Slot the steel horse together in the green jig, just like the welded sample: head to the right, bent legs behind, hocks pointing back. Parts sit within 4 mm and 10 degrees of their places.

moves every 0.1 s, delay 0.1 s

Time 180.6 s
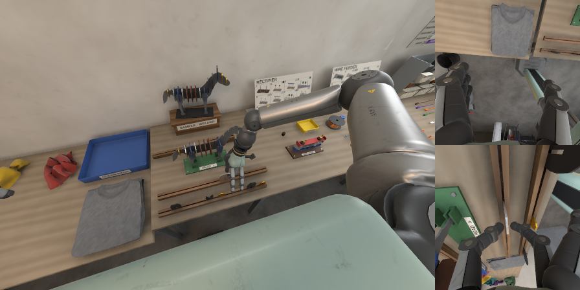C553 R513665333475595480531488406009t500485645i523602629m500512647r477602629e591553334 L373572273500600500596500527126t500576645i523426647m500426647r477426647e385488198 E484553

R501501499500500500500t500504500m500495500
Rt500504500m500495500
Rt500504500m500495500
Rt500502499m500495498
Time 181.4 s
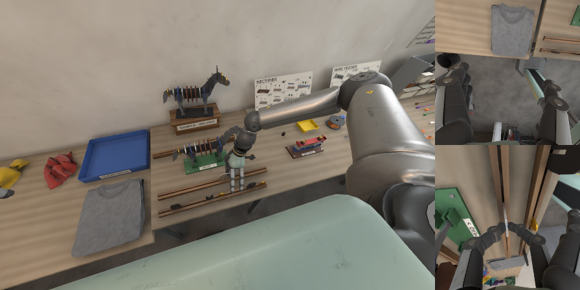C553 R513665333475595479531487406000t500490644i523597633m500506646r477597634e591554334 L373572273500600500596500527126t500576645i523426647m500426647r477426647e385488198 E484553

Ri500493505r500494505
Ri500493504r500493505
Ri500493504
R501498499i500493504
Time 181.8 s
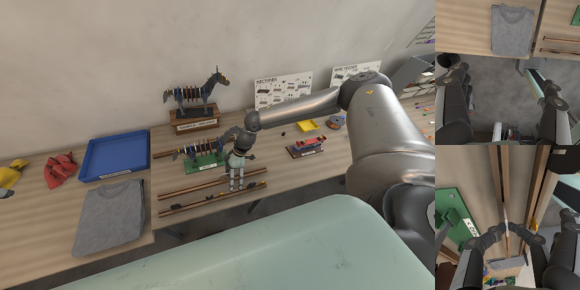C553 R513665333475595479531487406000t500490644i523589639m500506646r477590639e591554334 L373572273500600500596500527126t500576645i523426647m500426647r477426647e385488198 E484553

R501496499i500494503r500496502
R501494499i500494503r500496503
R501490499i500495503r500495503
R501485499500501500500
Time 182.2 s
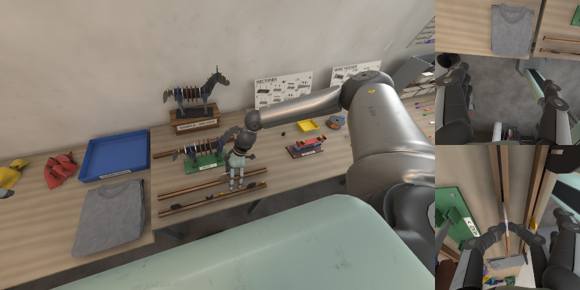C553 R513663333475594479531487406000t500490644i523582642m500506646r477586642e592553334 L373572273500600500596500527126t500576645i523426647m500426647r477426647e385488198 E484553

R501476500500509501500i500496502r500501499
R500466500500518501500r500500499e519485491
R500462500500524501500i500497501r500499500e521485488
R499460501500528501500r500496502e521487487
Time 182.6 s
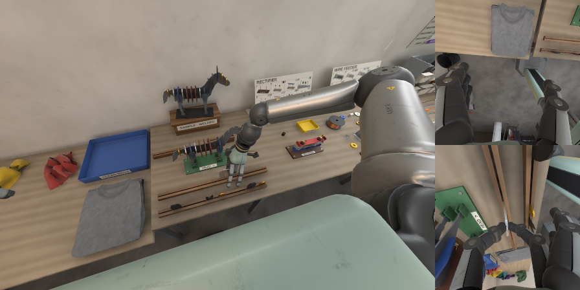C553 R513651333470594486508488401000t500490644i523578644m500506646r477584642e599547330 L373572273500600500596500527126t500576645i523426647m500426647r477426647e384488198 E484553

R498461503499530501500r500495502e519489488
R495461507500531502500e512486491
R493463510500531502500e505485495
R492465512500530501500r500498501
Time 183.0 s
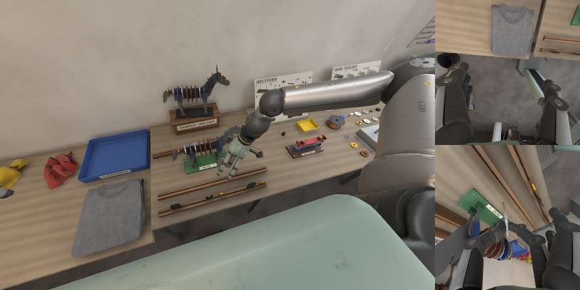C553 R510634337465594501464487408000t500490644i523578645m500506646r477579644e605542326 L372572274500600500596500527126t500576645i523426647m500426647r477426647e384488198 E484553

R489469517500529501500
R486473521500530501500
R484479525500530501500
R482483529501531501500e469485515
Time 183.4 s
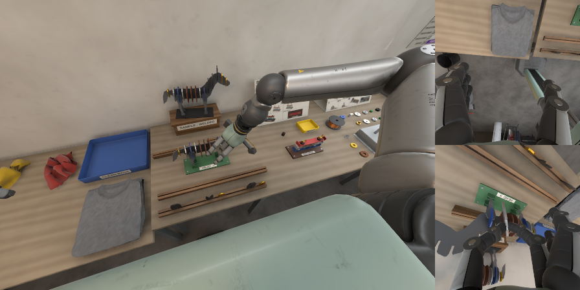C553 R505623347468593516428487432000t500490644i523578645m500506646r477577645e599536329 L373572274500600500596500527126t500576645i523426647m500426647r477426647e384488198 E484553

R481488530501530501500e463487516
R482491530501529501500e463490515
R487500522501520501500
R493507513501511500500
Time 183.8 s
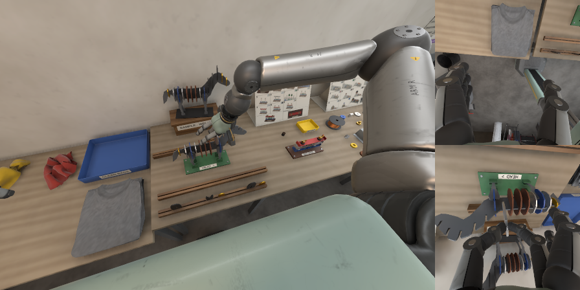C553 R498620359476593528407487465000t500490644i523578645m500506646r477577645e586532335 L373572273500600500596500527126t500576645i523426647m500426647r477426647e385488198 E484553

R498506505
hold
hold
hold
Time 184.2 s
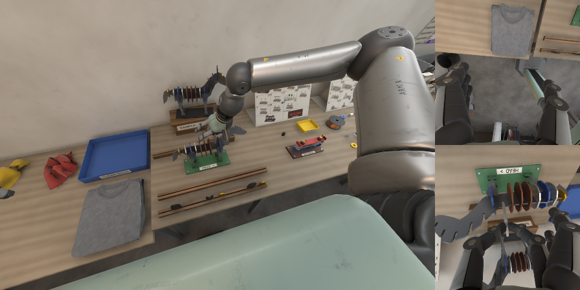C553 R496622361478593529406487469000t500490644i523578645m500506646r477577645e583533336 L373572273500600500596500527126t500576645i523426647m500426647r477426647e385488198 E484553

hold
R500500499
R500501499499500500500
R500502499499500499500
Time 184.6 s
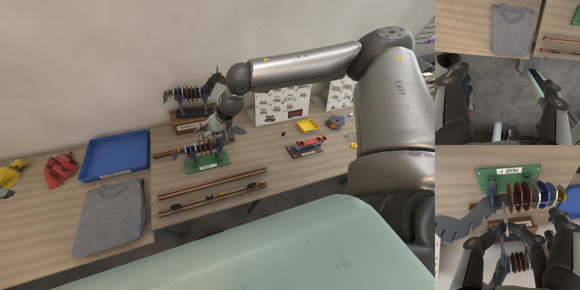C553 R496622361478593529406487469000t500490644i523578645m500506646r477577645e583533336 L373572273500600500596500527126t500576645i523426647m500426647r477426647e385488198 E484553

R501502499
R501503499
R501504499
R501504499
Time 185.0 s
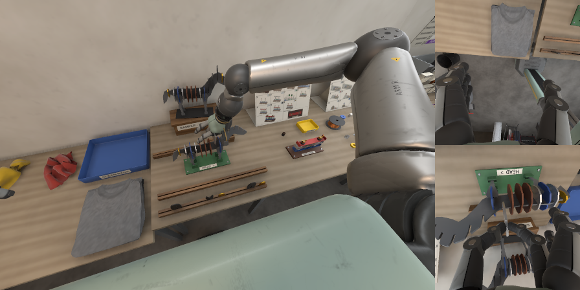C553 R496624361478593529406488469000t500490644i523578645m500506646r477577645e582534337 L373572273500600500596500527126t500576645i523426647m500426647r477426647e385488198 E484553

R502504499
R502504499
R501505499
R501505499
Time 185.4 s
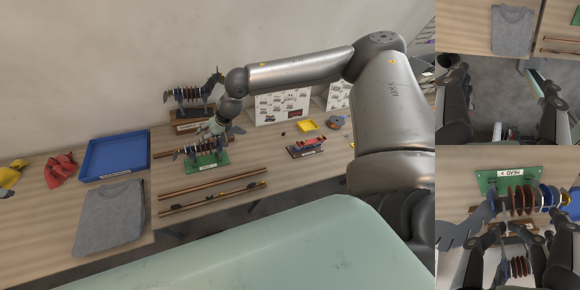C553 R496626361478593528406488469000t500490644i523578645m500506646r477577645e582535337 L373572273500600500596500527126t500576645i523426647m500426647r477426647e385488198 E484553

R501505499
R501504499
R501504499
R501505499
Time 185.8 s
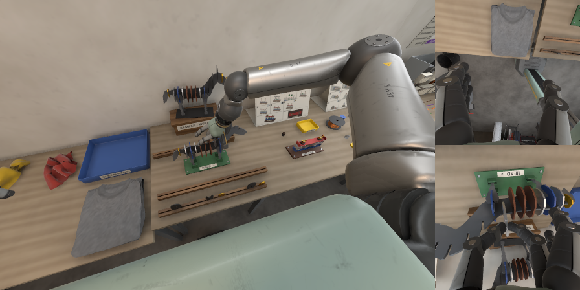C553 R496629361478593529406488469000t500490644i523578645m500506646r477577645e582537337 L373572273500600500596500527126t500576645i523426647m500426647r477426647e385488198 E484553

R501505499
R501505499
R502505499
R502505499
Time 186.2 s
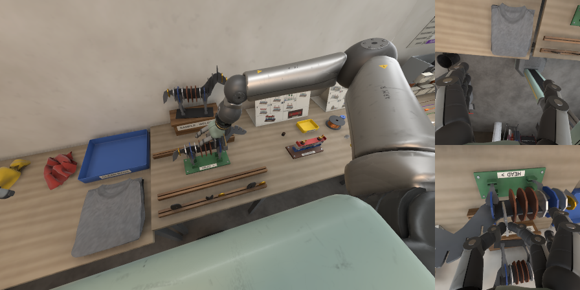C553 R496632361478593529406488469000t500490644i523578645m500506646r477577645e581539338 L373572273500600500596500527126t500576645i523426647m500426647r477426647e385488198 E484553

R501504499
R501504499
R501505499
R501505499
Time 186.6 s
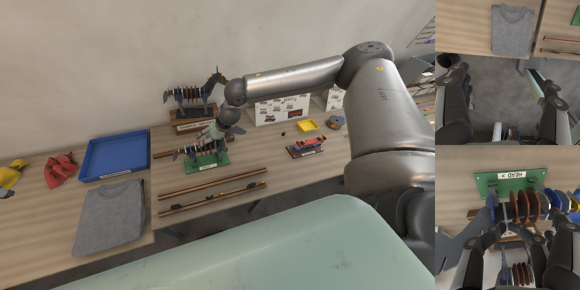C553 R496634361478593528406488469000t500490644i523578645m500506646r477577645e581540338 L373572273500600500596500527126t500576645i523426647m500426647r477426647e385488198 E484553

R501504499
R501504499
R501505499e496499501
R501505499e496499501
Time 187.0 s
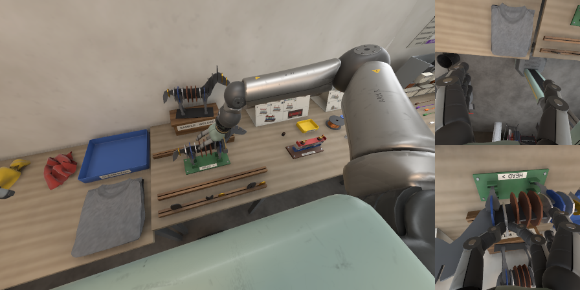C553 R496637361478593528406488469000t500490644i523578645m500506646r477577645e581541338 L373572273500600500596500527126t500576645i523426647m500426647r477426647e385488198 E484553

R501502499e498503501
Re501503500
hold
hold
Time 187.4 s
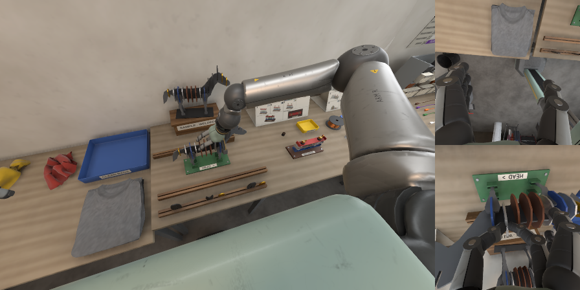C553 R496637361478593529406488469000t500490644i523578645m500506646r477577645e581541338 L373572273500600500596500527126t500576645i523426647m500426647r477426647e385488198 E484553

hold
hold
R501501499t500508496m500487494
R501502499t500501499m500498499
Rt500499500m500501500
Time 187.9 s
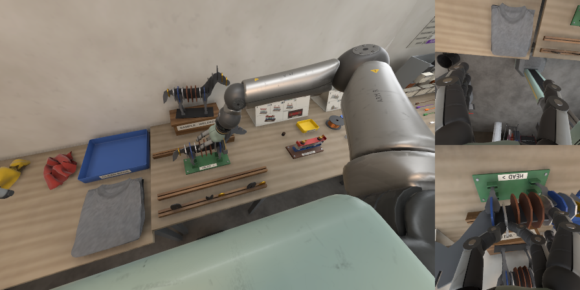C553 R496637361478593529406488469000t500490644i523578645m500506646r477577645e581541338 L373572273500600500596500527126t500576645i523426647m500426647r477426647e385488198 E484553

hold
Rt500499500
Rm500500499
R501498499t500495500i500503499m500505500r500503499
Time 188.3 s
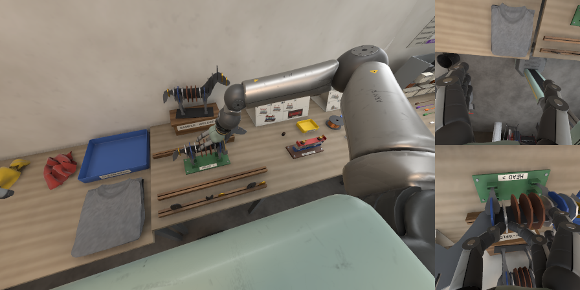C553 R496638361478593529406488469002t500488645i523578645m500508647r477577645e581542338 L373572273500600500596500527126t500576645i523426647m500426647r477426647e385488198 E484553

R501497499t500492500i500513493m500509500r500513493
R501495499t500493500i500517491r500516491
R502493499i500518489r500518488
R508491496499497500500t500496501i500512491r500513491
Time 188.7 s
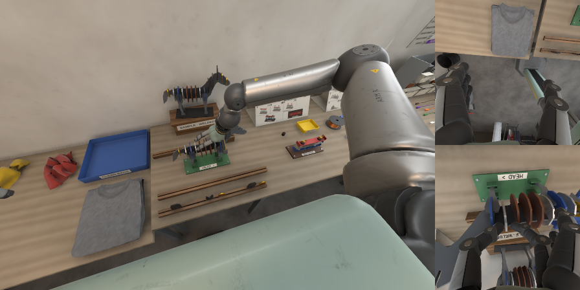C553 R496636361478593529406488469015t500483644i523592638m500515646r477590638e581541338 L373572273500600500596500527126t500576645i523426647m500426647r477426647e385488198 E484553

R516491491499492500500i500507494r500509493
R528500485498483499500t500500501i500504496
R537511480497476498500t500501500i500503497
R540518479497474498500r500502498
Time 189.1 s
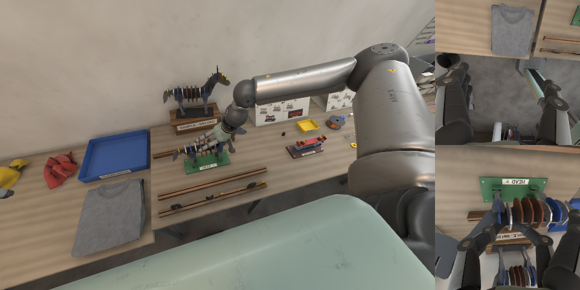C553 R505635356475594522413488453019t500480645i523601630m500517647r477601631e595541333 L373572273500600500596500527126t500576645i523426647m500426647r477426647e385488198 E484553

R540520480497473498500e535508480
R539521479497472497500e530506481
R538521479497472497500e526507482
R537521479498473497500e521506484
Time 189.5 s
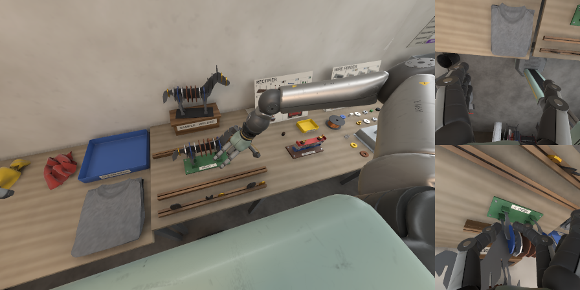C553 R521644347472596507438488422018t500481645i523602629m500517647r477601631e608545324 L372572274500600500596500527126t500576645i523426647m500426647r477426647e384488198 E484553

R536521480498473497500i500500501
R537521480499473496500
R538522479499472496500i500500501e514512488
R537521479499472496500e511512489
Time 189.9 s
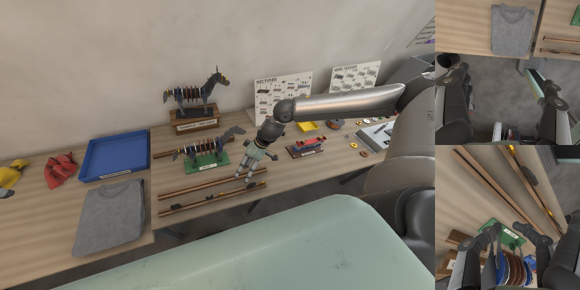C553 R535653339475597495469488406018t500481645i523603629m500517647r477601631e614547319 L373572274500600500596500527126t500576645i523426647m500426647r477426647e384488198 E484553

R536521479500473496500e509513491
R535521480501474495500i500501499e509511490
R533520480501475496500i500502498e507508492
R527517484500480497500e505506494
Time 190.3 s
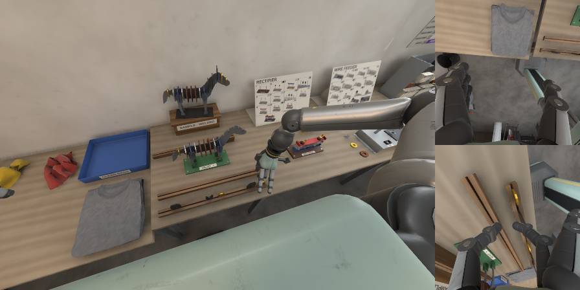C553 R553663329486598486513488401018t500481645i523601631m500517647r477601631e620553313 L372572274500600500596500527126t500576645i523426647m500426647r477426647e384488198 E484553

R518512489500487498500e504506495
R509507494e502506497
R503502497500498499500
hold
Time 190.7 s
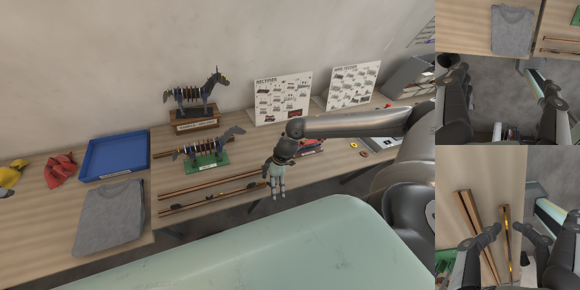C553 R559668326490598484528488405018t500481645i523601631m500517647r477601631e621555311 L372572274500600500596500527126t500576645i523426647m500426647r477426647e384488198 E484553

hold
hold
hold
R500499500
R499499500
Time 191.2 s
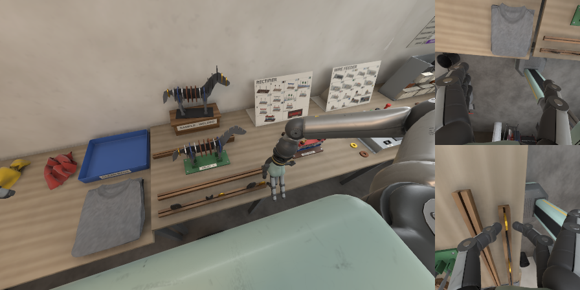C553 R559668326491598484529487405018t500481645i523601631m500517647r477601631e621555311 L372572274500600500596500527126t500576645i523426647m500426647r477426647e384488198 E484553

hold
hold
hold
R501508499t500504500i500502498m500497500r500502498
R501516499t500505500m500495500
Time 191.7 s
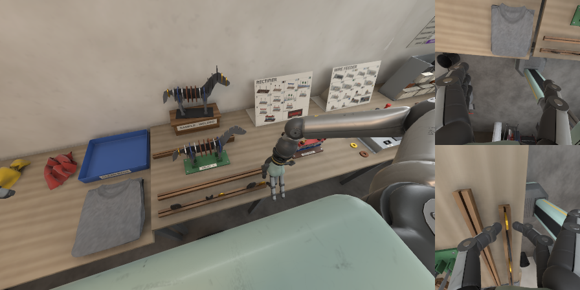C553 R559668326491598484529487405018t500481645i523601631m500517647r477601631e621555312 L372572274500600500596500527126t500576645i523426647m500426647r477426647e384488198 E484553

R501517499t500505500
R501514499t500505500m500495500
R501507498t500505500m500495500
R500502498t500505500m500495500
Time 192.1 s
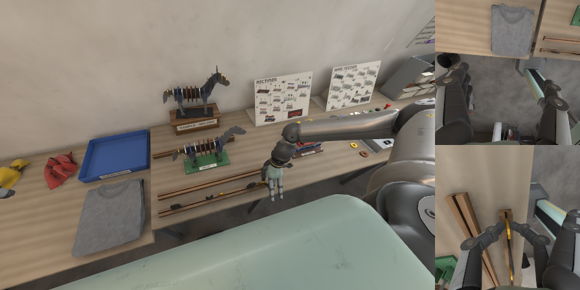C553 R559675326491598484529487405008t500486645i523600631m500512647r477600632e619558313 L372572274500600500596500527126t500576645i523426647m500426647r477426647e384488198 E484553

Rt500505500m500495500
Rt500503500m500498500
Rt500505498i500502498m500491496r500502498
Rt500510495i500499501m500483491r500499501
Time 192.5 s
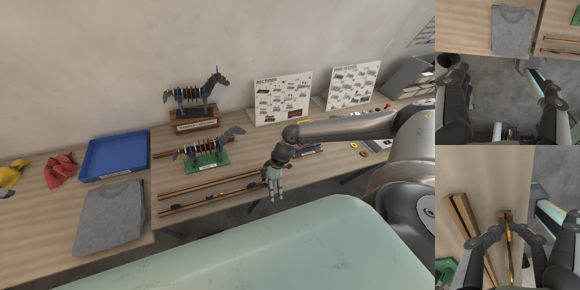C553 R559675326491598484529487405001t500490646i523600631m500509647r477600632e619558314 L372572274500600500596500527126t500576645i523426647m500426647r477426647e384488198 E484553

Rt500514492i500495504m500477487r500495504
Ri500493505r500493505
Rt500514493i500493505r500493505
R500496499i500493505r500493505
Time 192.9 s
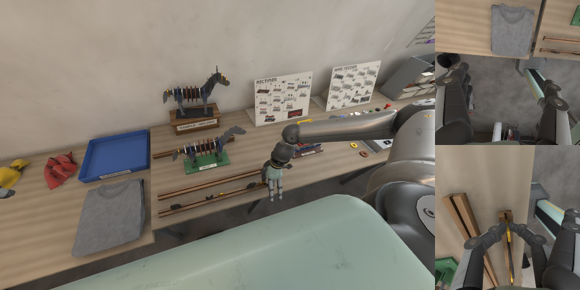C553 R559676326491598484529487405000t500491644i523594636m500507646r477594636e619558314 L372572274500600500596500527126t500576645i523426647m500426647r477426647e384488198 E484553

R500493499i500493504r500493504
R500490499i500493504r500493504
R499485499500499500500
R499472501500492500500i500494503m500478488r500494503
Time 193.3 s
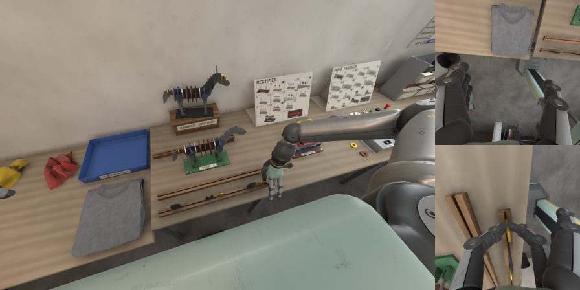C553 R559673326491598484529488405000t500491644i523586641m500507646r477586641e620557313 L372572274500600500596500527126t500576645i523426647m500426647r477426647e384488198 E484553

R498459502500484500500
R495450506500476500500i500495502r500495502e497479505
R492446511500471500500i500496502r500496502e490476512 Le498499502
R487447519499469500500e484476518
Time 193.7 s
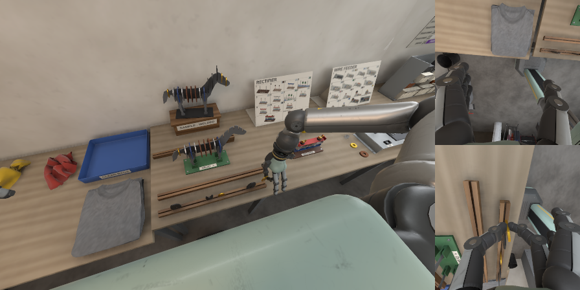C553 R558655328495598483553488416000t500491644i523580644m500507646r477580644e620549313 L372572274499600500596500527126t500576645i523426647m500426647r477426647e384489199 E484553

R484451525499469500500e474472523
R480457532499469499500e463463529
R477462539500469499500e455459530
R475471542500470499500e453466527
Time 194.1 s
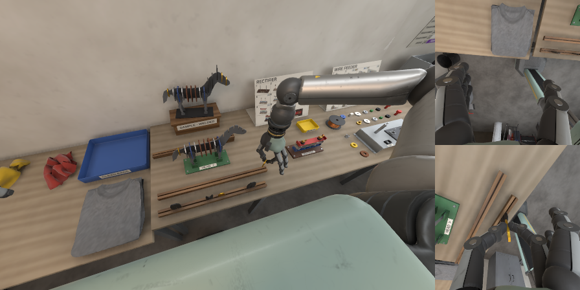C553 R552636338502598482582488444000t500491644i523578645m500507646r477578645e611538321 L372571274499600500596500527126t500576645i523426647m500426647r477426647e384488198 E484553

R473476544500470500500e447467524
R473479545499470500500e444471521
R473479546500469500500e445478517
R474482544500470500500
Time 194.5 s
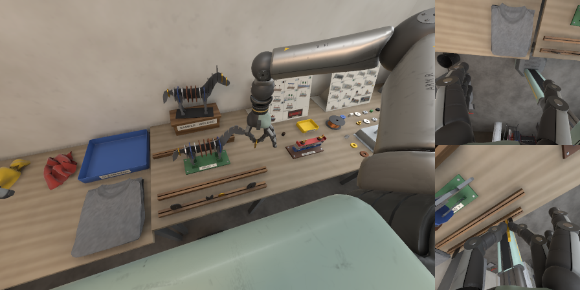C553 R539624360511598484599487492000t500491644i523578645m500507646r477578645e584522333 L373572273500600500596500527126t500576645i523426647m500426647r477426647e384488198 E484553

R476483542501473500500
R482489531501480500500
R490496519501488500500
R497499508
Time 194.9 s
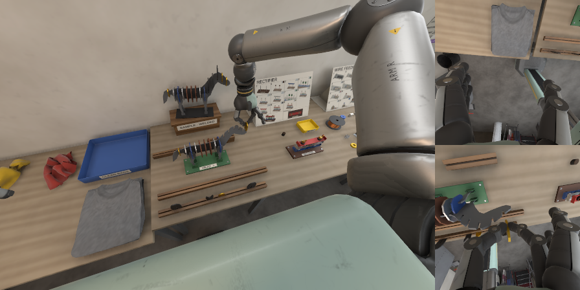C553 R531619375516598489596487524000t500491644i523578645m500507646r477578645e570519335 L373572273500600500596500527126t500576645i523426647m500426647r477426647e385488198 E484553

hold
hold
hold
hold
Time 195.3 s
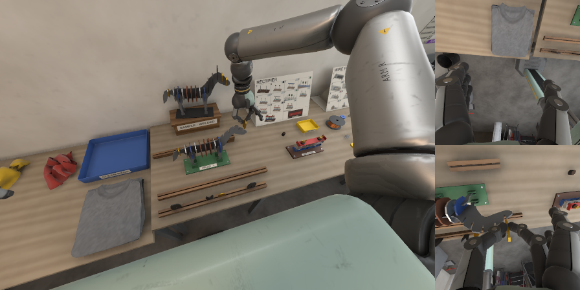C553 R529619377516598490595487528000t500491644i523578645m500507646r477578645e567519336 L373572273500600500596500527126t500576645i523426647m500426647r477426647e384488198 E484553

hold
hold
hold
R502500499
hold
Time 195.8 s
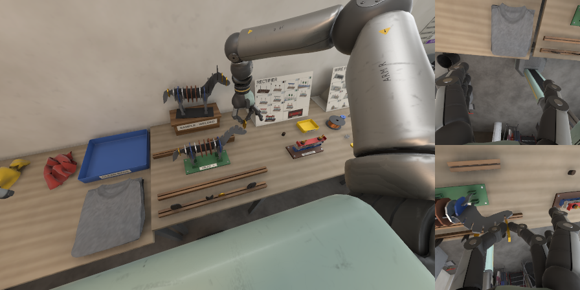C553 R529619377516598490595487528000t500491644i523578645m500507646r477578645e567519336 L373572273500600500596500527126t500576645i523426647m500426647r477426647e385488198 E484553

hold
hold
hold
R500501499
R500502499
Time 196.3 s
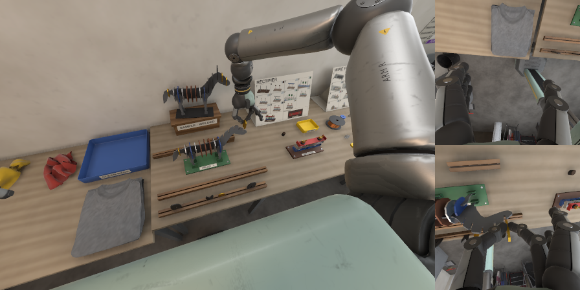C553 R529619377516598490595487528000t500491644i523578645m500507646r477578645e567519336 L373572273500600500596500527126t500576645i523426647m500426647r477426647e385488198 E484553

R500502500
R501502500
R501504499
R501505499
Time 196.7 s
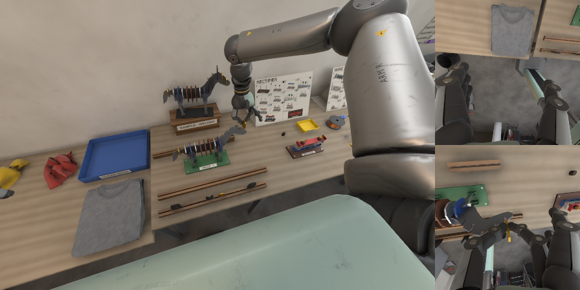C553 R529621377516598490595487528000t500491644i523578645m500507646r477578645e567520336 L373572273500600500596500527126t500576645i523426647m500426647r477426647e385488198 E484553

R501505499
R501505499
R501505499
R502505499
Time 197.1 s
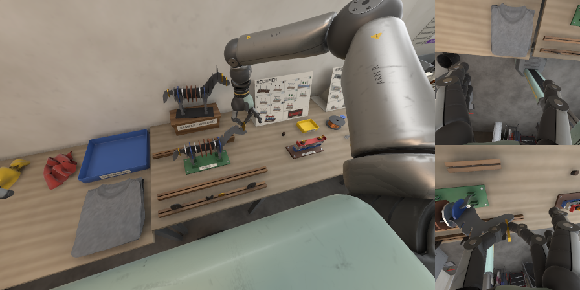C553 R529623377516598490595487528000t500491644i523578645m500507646r477578645e566521337 L373572273500600500596500527126t500576645i523426647m500426647r477426647e385488198 E484553

R501505499
R501505499
R501505499
R501505499
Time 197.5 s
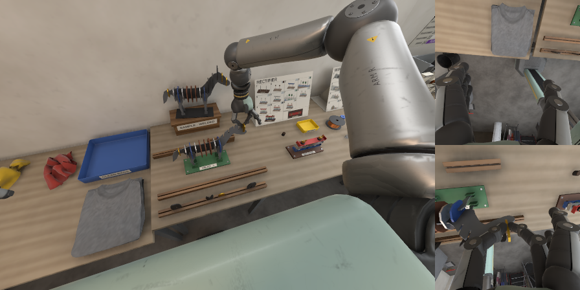C553 R529625378516598490595487528000t500491644i523578645m500507646r477578645e566523337 L373572273500600500596500527126t500576645i523426647m500426647r477426647e385488198 E484553

R501504499
R501504498
R502505498
R502506499
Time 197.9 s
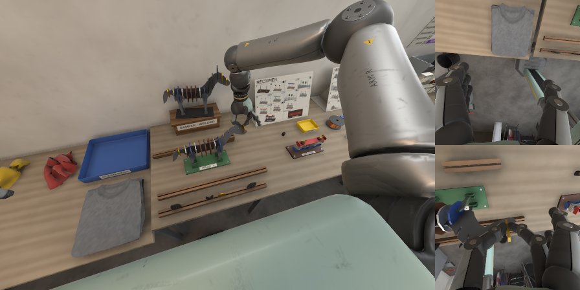C553 R529628377516598490595487528000t500491644i523578645m500507646r477578645e566524338 L373572273500600500596500527126t500576645i523426647m500426647r477426647e385488198 E484553

R501505499
R501505499
R501504499500500500500
R501502499
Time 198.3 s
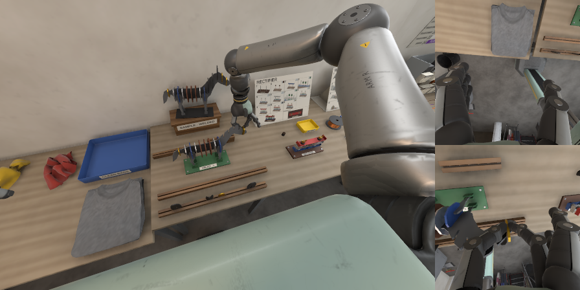C553 R529630377516598490595487528000t500491644i523578645m500507646r477578645e566525338 L373572273500600500596500527126t500576645i523426647m500426647r477426647e385488198 E484553

hold
hold
R501500499t500512495m500479489
R501502499t500505498m500490496
Rt500500499m500500501
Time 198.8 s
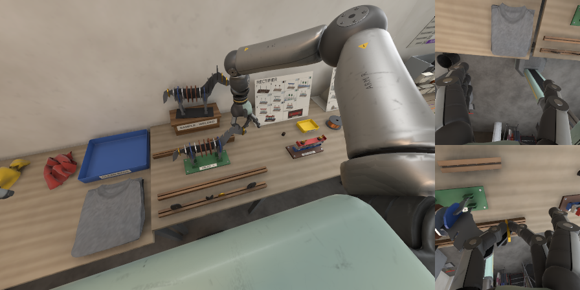C553 R529631377516598490595487528000t500491645i523578645m500507646r477578645e566526338 L373572273500600500596500527126t500576645i523426647m500426647r477426647e385488198 E484553

Rt500499500m500501500
hold
R501499499t500499500m500500499
R501498499t500498499m500501499
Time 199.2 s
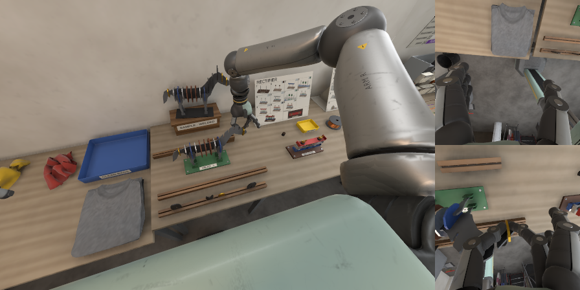C553 R529631377516598490595487528002t500489645i523578645m500509647r477578645e566526338 L373572273500600500596500527126t500576645i523426647m500426647r477426647e385488198 E484553

R501497499t500494499i500505498m500506499r500505498
R501495499t500492500i500514492m500508500r500514492
R501491499t500494501i500518489r500514492
R501479499500503500500i500516489r500513491
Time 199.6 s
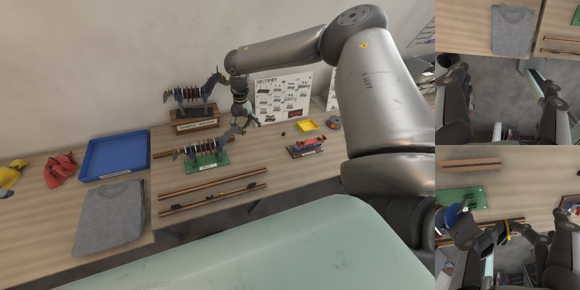C553 R529629377516598490595487528015t500483644i523590639m500516646r477589640e566525338 L373572273500600500596500527126t500576645i523426647m500426647r477426647e385488198 E484553

R501465498500508500500i500511491m500501500r500512491
R501449495498515500500i500507494r500510492e498473491
R499441490497521500500e493461485
R494446478497524500500i500503498e499465484
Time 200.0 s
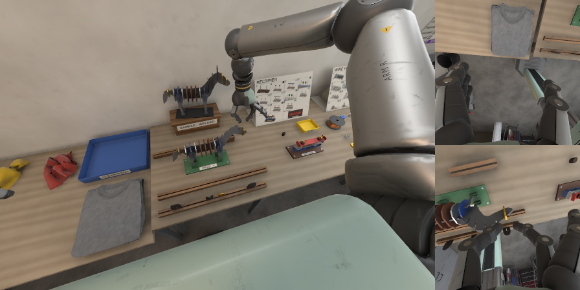C553 R528610375513598485599488508017t500482645i523601630m500517646r477601631e566513333 L373572273500600500596500527126t500576645i523426647m500426647r477426647e384488197 E484553

R490463464497524500500e513483489
R488498456497524501500r500501499e523505498
R488530455497524501500
R489548456496525501500
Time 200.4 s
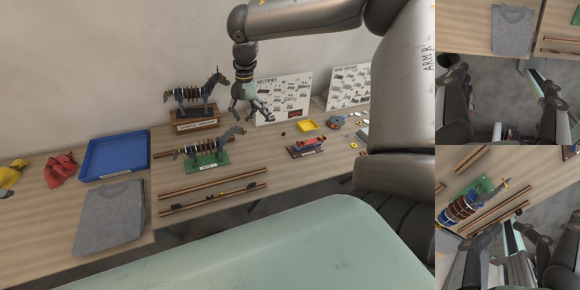C553 R523606359506597478595488473017t500482645i523603629m500517646r477602629e576513332 L373572274500600501596500527126t500576645i523426647m500426647r477426647e385488199 E484553

R489551459497525502500
R488552459498524503500
R488551459498524503500
R489550458498524502500
